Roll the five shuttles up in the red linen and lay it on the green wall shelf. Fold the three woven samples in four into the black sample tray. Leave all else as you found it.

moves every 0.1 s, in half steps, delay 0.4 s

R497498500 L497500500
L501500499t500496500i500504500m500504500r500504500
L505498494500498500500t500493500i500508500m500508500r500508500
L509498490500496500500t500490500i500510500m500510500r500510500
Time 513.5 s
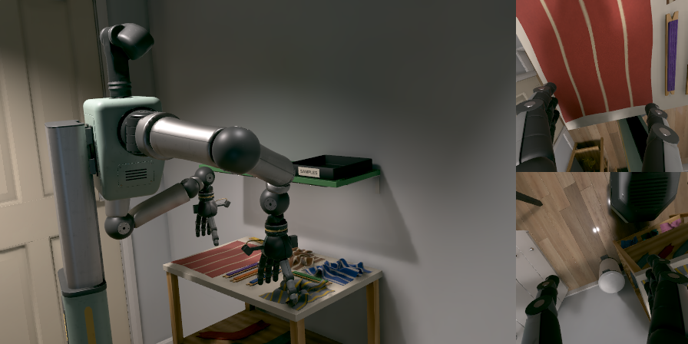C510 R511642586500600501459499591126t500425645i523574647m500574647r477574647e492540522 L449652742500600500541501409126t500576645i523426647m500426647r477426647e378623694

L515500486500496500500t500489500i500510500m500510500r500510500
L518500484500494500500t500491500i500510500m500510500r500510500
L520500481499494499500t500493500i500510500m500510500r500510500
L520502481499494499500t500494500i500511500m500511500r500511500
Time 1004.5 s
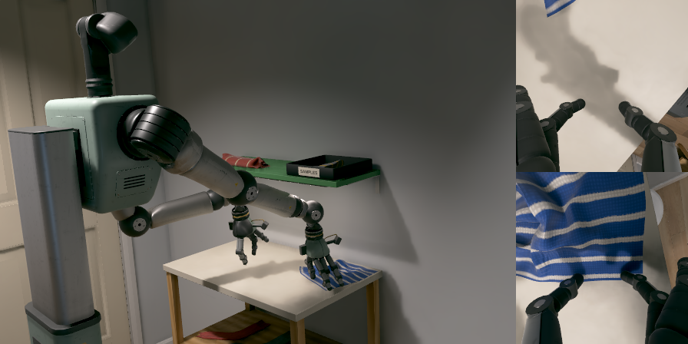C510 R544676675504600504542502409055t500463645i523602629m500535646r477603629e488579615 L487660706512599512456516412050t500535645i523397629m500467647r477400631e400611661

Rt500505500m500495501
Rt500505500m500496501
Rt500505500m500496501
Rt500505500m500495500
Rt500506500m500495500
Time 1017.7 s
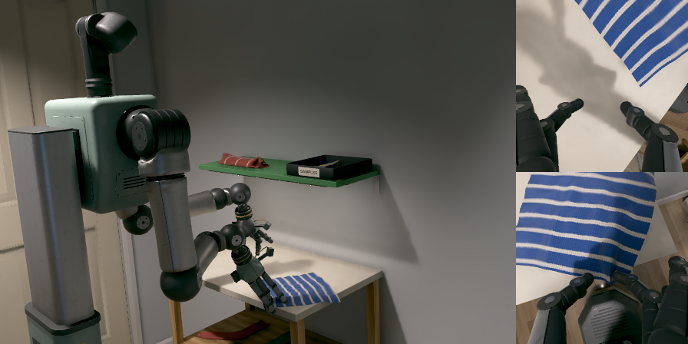C510 R499673642534591522547504412044t500471645i523599632m500532646r477598633e453620551 L490661704511599509447513416055t500537645i523397629m500465647r477400631e405609661

R501476496494486503500 L514500491497514500500
R506480497493478504500 L512500492496512502500
R511484497493474504500 L511500491497512503500
R514486497493474504500r500502498 L514498491499512501500
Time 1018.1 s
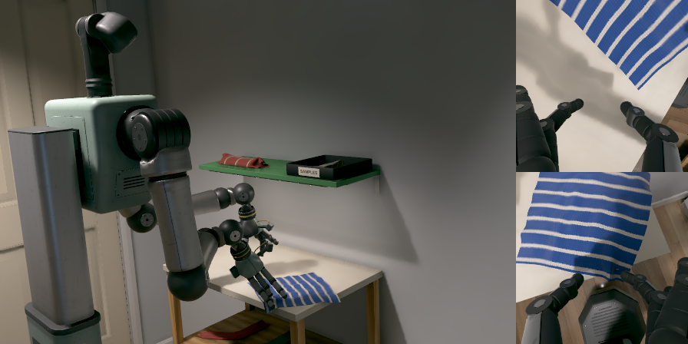C510 R498668641534591523549504413055t500463645i523603629m500536646r477597634e460620550 L494661703511599507439512421055t500537645i523397629m500465647r477400631e408607661

R518488498493474504500 L511500491499512501500
R523490496494474503500 L512500492497514500500
R524490495494474503500r500502498 L512500492497512500500
R525490496493474504500 L512502492499512501500
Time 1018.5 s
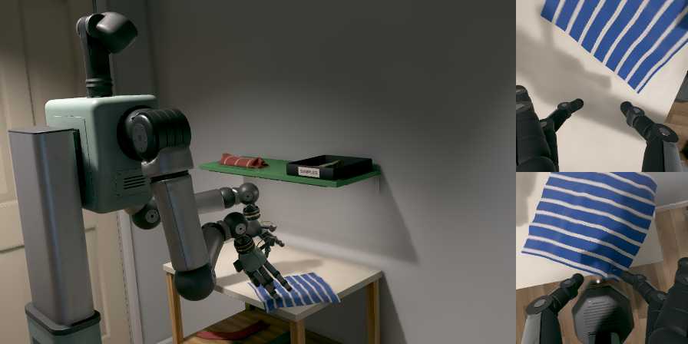C510 R500664641527593524562502422055t500463645i523603629m500536646r477601630e459620550 L497661701510599503432509427055t500537645i523397629m500465647r477400631e412605662

R525492496493476504500r500503497 L512502492499512501500
R527494495494474503500 L512500492499512501500
R527496495494474503500 L514502491496514502500
R525496496493474504500 L514502491496514502500e523476516
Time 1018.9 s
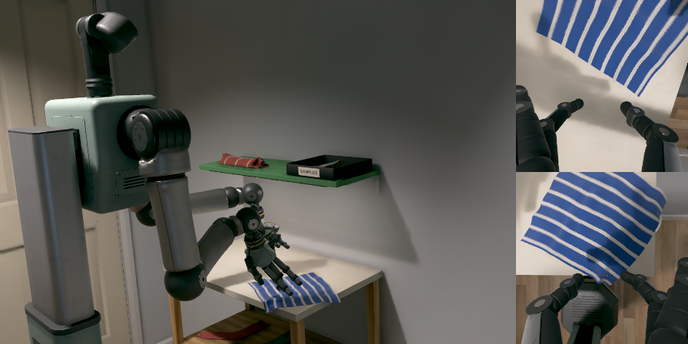C510 R505663640519595524577501436055t500463645i523603629m500536646r477601631e454620554 L500662699509600501425507434055t500537645i523397629m500465647r477400631e415603663

R524494498493474504500 L511502491499512501500e520478516
R521496498493474504500 L511502494499512501500
R521498498493476502500 L512502492497512500500
R520500496493474499500 L514502491497514500500
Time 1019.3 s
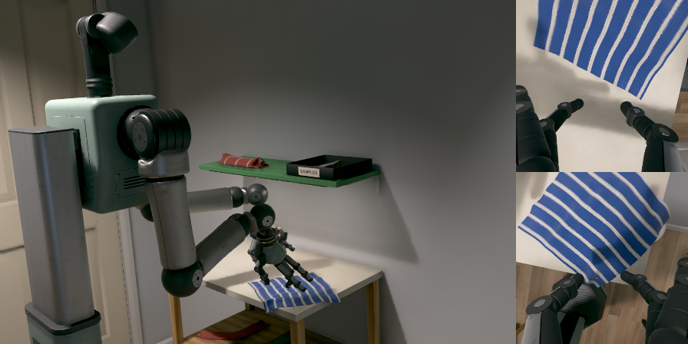C510 R511662639511597522588501452055t500463645i523603629m500536646r477601631e453620560 L503663698508600497419505442055t500537645i523397629m500465647r477400631e419599665

R520500496493474499500 L512502492499514501500
R520502496492476500500 L512502492499512501500
R520502499492476500500 L512502492499512501500
R518504498493474499500 L512504492499512501500
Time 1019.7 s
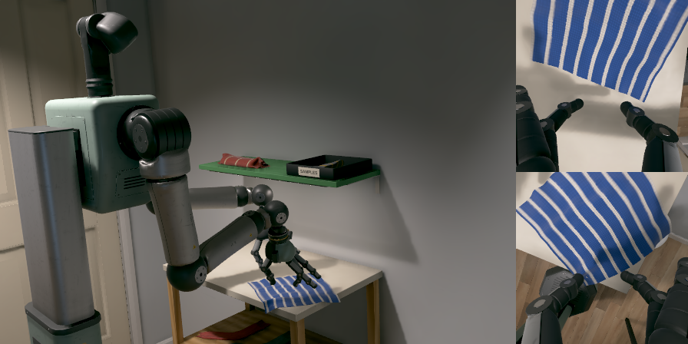C510 R516662639504598519596501471055t500463645i523603629m500536646r477601631e456619565 L506664696506600495414503450055t500537645i523397629m500465647r477400631e423595667

R518506498494474500500 L512504492497512500500
R518508498493474502500 L511504491497512500500
R517510499492474500500 L511510491499514501500
R515512498493474499500 L512516492499514501500
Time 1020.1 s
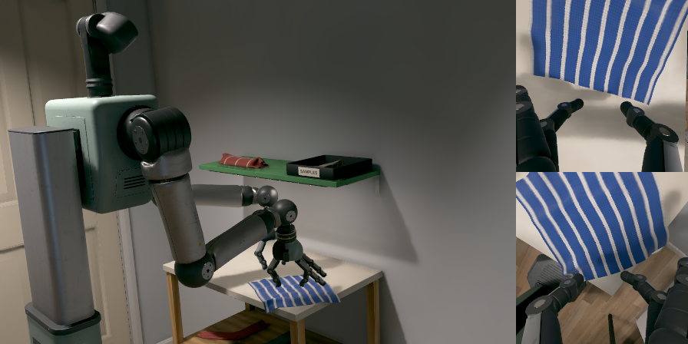C510 R521663639501599513599500490055t500463645i523603629m500536646r477601631e460618568 L510665695504600494409501459055t500537645i523397629m500465647r477400631e427590669

R513514498494480500500 L511516494499510501500
R510514498496486499500 L505514494501508501500
R506514500499492499500 L501510496501506501500
R503514500 L498506496500504500500
